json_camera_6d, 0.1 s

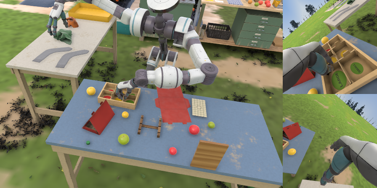R -561 -448 1461, -6 75 66, -38 59 -71, 119, tips 21 -14 152, 30 130 154, 6 130 155. L -126 20 1517, -11 75 65, 96 26 -14, 0, tips 22 -47 153, 30 -67 154, 5 -66 155. Base. Camera 1074, 6 -75 -65
{"right": {"position": [-0.561, -0.448, 1.461], "rotation": [0.923, 0.294, -0.249, -0.380, 0.589, -0.713], "gripper": 0.119, "thumb": [0.021, -0.014, 0.152], "index": [0.030, 0.130, 0.154], "middle": [0.006, 0.130, 0.155]}, "left": {"position": [-0.126, 0.020, 1.517], "rotation": [0.275, -0.605, 0.747, 0.955, 0.259, -0.141], "gripper": 0.000, "thumb": [0.022, -0.047, 0.153], "index": [0.030, -0.067, 0.154], "middle": [0.005, -0.066, 0.155]}, "base": [0.000, 0.000, 0.000]}

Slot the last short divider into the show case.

{"right": {"position": [-0.562, -0.447, 1.461], "rotation": [0.923, 0.294, -0.249, -0.380, 0.590, -0.712], "gripper": 0.119, "thumb": [0.021, -0.014, 0.152], "index": [0.030, 0.130, 0.154], "middle": [0.006, 0.130, 0.155]}, "left": {"position": [-0.127, 0.021, 1.518], "rotation": [0.275, -0.606, 0.746, 0.955, 0.259, -0.142], "gripper": 0.000, "thumb": [0.022, -0.046, 0.153], "index": [0.030, -0.067, 0.154], "middle": [0.005, -0.065, 0.155]}, "base": [0.000, 0.000, 0.000]}
